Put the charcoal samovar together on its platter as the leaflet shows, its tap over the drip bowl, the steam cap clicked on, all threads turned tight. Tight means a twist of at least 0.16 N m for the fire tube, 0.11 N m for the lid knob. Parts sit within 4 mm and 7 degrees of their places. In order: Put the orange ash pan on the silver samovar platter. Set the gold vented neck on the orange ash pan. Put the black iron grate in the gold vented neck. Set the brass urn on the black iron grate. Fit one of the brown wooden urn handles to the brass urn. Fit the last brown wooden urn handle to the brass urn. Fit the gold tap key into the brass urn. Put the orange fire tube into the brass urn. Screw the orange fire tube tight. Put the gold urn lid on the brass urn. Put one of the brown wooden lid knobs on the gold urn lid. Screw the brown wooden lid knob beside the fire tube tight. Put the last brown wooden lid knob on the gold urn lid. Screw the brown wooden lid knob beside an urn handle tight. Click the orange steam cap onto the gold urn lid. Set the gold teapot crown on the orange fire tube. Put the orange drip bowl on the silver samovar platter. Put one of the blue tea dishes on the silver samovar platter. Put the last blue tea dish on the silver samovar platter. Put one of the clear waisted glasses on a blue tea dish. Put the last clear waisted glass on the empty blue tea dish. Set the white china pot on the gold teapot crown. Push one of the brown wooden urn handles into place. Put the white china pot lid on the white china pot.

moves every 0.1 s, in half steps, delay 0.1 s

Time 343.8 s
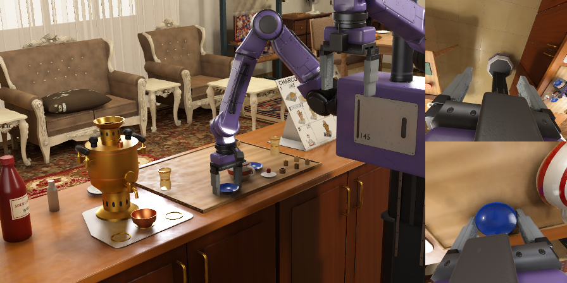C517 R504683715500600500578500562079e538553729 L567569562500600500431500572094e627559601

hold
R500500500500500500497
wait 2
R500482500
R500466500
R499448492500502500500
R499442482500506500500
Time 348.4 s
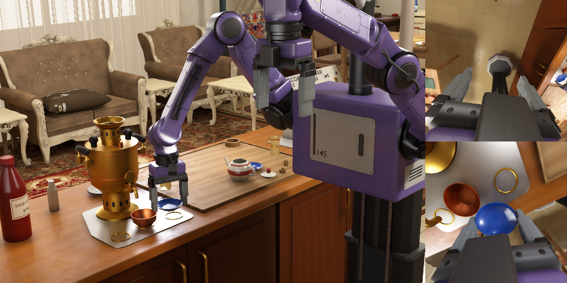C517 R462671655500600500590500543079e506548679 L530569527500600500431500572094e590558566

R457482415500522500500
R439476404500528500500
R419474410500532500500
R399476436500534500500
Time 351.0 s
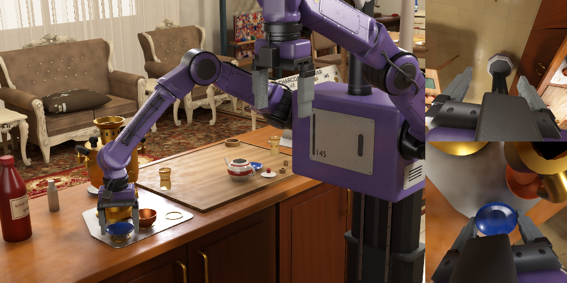C517 R429681638500600500600500508079e488572663 L530569526500600500431500572094e590558566

R502516502
R500512500
hold
hold
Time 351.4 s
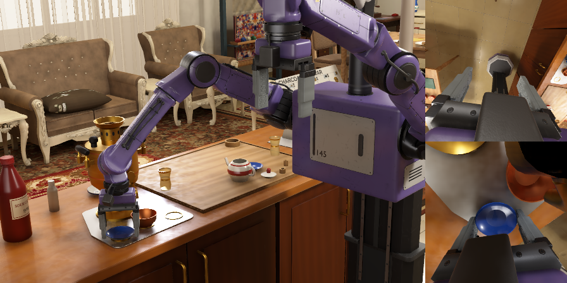C517 R429684638500600500600500508079e488573662 L530569526500600500431500572094e590558566

hold
hold
R500500500500500500511
hold
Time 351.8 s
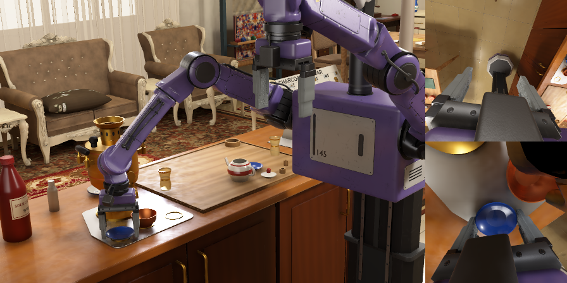C517 R429684638500600500600500508079e488574662 L530569526500600500431500572094e590558566

hold
hold
R500496500
R502480500
R500456500500500500504
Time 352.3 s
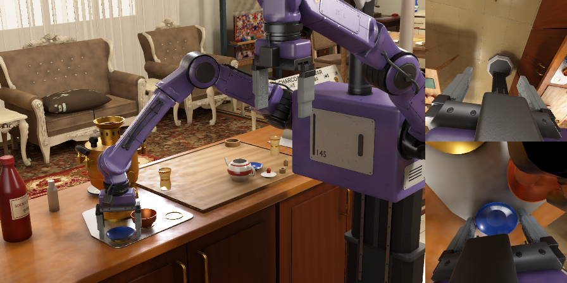C517 R429684638500600500600500508090e488573662 L530569526500600500431500572094e590558566

R500420500
R500390500e532442524
R502366500
R502352500
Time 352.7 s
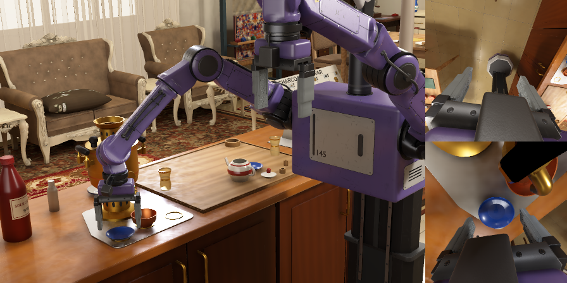C517 R429674638499600500600501508094e491568664 L530569526500600500431500572094e590558566

R502348502
R500346502
R502346504
R505346508
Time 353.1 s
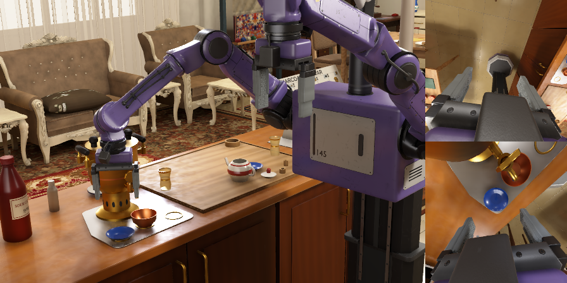C517 R429651638499600500600501508094e498558668 L530569526500600500431500572094e590558566

R511348519e543456537
R519352535
R528364556500498498500
R538378577
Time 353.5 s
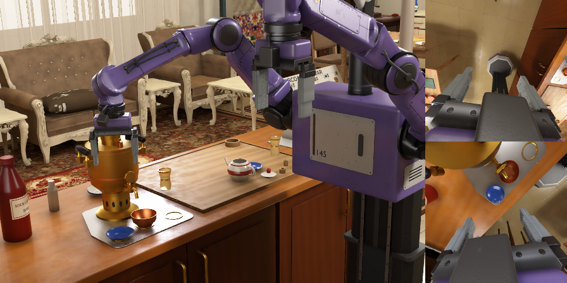C517 R430628640499600500600501508094e505550673 L530570526500600500431500572094e590558566

R550402598500496498500
R559424616e579456564
R566452627502494498500e597458513
R569472635e603464462
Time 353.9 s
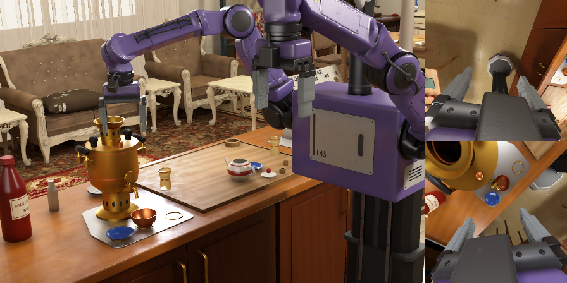C517 R437611653499600499600501509094e515543683 L530569526500600500431500572094e590558566

R571488637502494500500e599474430
R571496635e585486429
R573502635500496500500e570494441
R575504637500496500500e554498452
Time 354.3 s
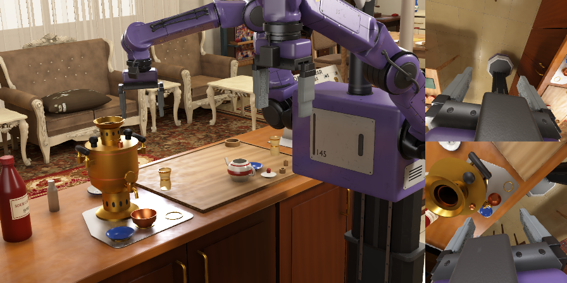C517 R447607674500600500599500512094e530538677 L530569526500600500431500572094e590558566

R579506636500494500500e545500462
R582506634e538500471
R588506632502494500500e532502477
R592504627e525502482
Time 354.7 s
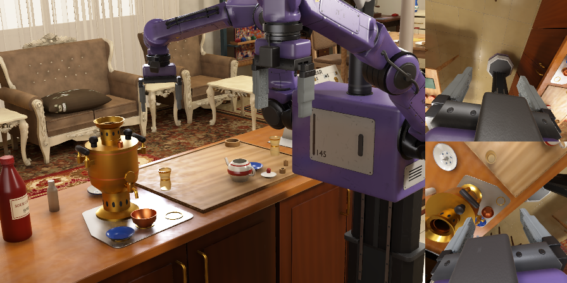C517 R459608695499600499599501515094e538538671 L530569526500600500431500572094e590558566

R596504625502494498500e512504477
R598504623e500506472
R602504621502494498500e484510469
R603504618e472512470
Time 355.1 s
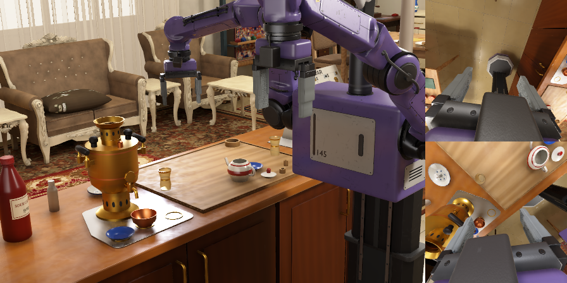C517 R473608714500600499598501518094e542538669 L530569526500600500431500572094e590558566

R607502614502494500500e462512477
R611500612e451510486
R613502608502494500500e440510499
R615506608e431510511
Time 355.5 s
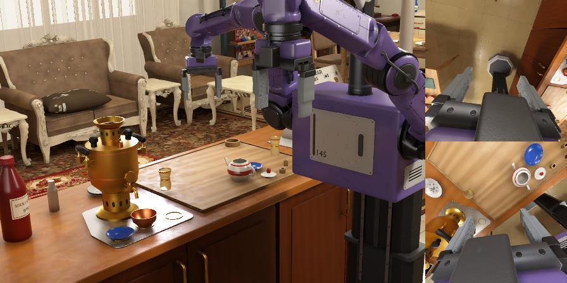C517 R489609732499600499598501520094e537540665 L530569526500600500431500572094e590559566

R614516606502494498500e424510528
R614528604e436504549
R608548598504496498500e437504567
R603568592504496498500e452502582
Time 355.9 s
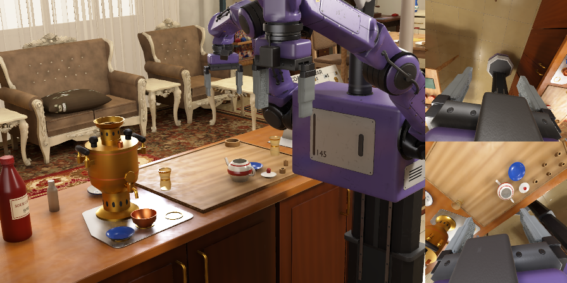C517 R506611748499600498597501523094e527541669 L530569526500600500431500572094e590558566

R590592581504496498500e447508588
R578612570e433520593
R560628554e423532592
R545640541504498498500e413546591
